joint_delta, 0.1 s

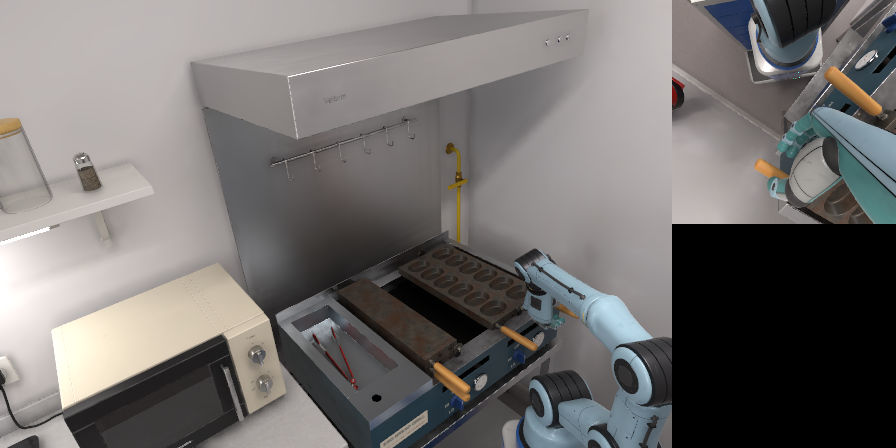R joints -18 -68 54 115 -23 69 -110, 518 -56 921, 62 -63 -48, -33 34 -88, 42, tips 18 26 148, 25 85 149, 4 86 149, -15 87 145, -32 89 130. Camera -684 300 1862, 86 23 -45, 19 -97 -12

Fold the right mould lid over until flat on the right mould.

R545504519510498450467501t500500500m501500499r500500500l500501500
